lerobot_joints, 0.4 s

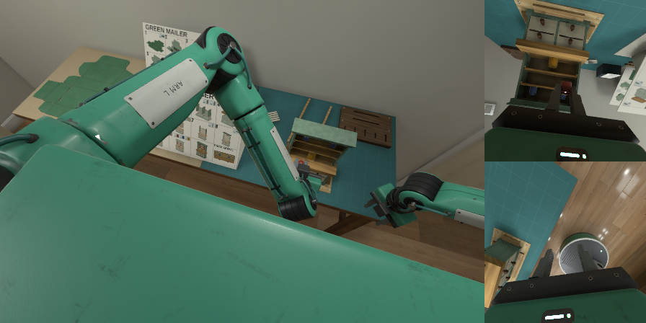R joints 74 60 -119 114 -120 56 -64, 423 -324 146, 1 0 -100, -77 -64 -1, 50. L joints 79 -6 -134 106 18 -96 -42, 483 -56 220, 86 1 -51, 0 100 1, 18. Torso joints 842. Base. Camera 117 17 852, 44 15 -88, 32 -95 0
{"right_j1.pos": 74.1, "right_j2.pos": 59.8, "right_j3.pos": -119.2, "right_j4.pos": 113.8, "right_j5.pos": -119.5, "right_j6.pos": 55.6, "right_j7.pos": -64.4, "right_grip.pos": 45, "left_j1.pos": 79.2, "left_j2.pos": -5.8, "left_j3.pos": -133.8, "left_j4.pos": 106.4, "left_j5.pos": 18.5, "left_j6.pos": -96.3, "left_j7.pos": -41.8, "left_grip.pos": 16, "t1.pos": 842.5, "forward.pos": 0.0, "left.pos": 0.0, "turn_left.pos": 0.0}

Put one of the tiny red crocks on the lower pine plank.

{"right_j1.pos": 74.1, "right_j2.pos": 59.8, "right_j3.pos": -119.2, "right_j4.pos": 113.8, "right_j5.pos": -119.5, "right_j6.pos": 55.6, "right_j7.pos": -64.4, "right_grip.pos": 45, "left_j1.pos": 74.9, "left_j2.pos": -1.8, "left_j3.pos": -130.6, "left_j4.pos": 101.9, "left_j5.pos": 13.1, "left_j6.pos": -92.8, "left_j7.pos": -47.8, "left_grip.pos": 0, "t1.pos": 842.7, "forward.pos": 0.0, "left.pos": 0.0, "turn_left.pos": 0.0}
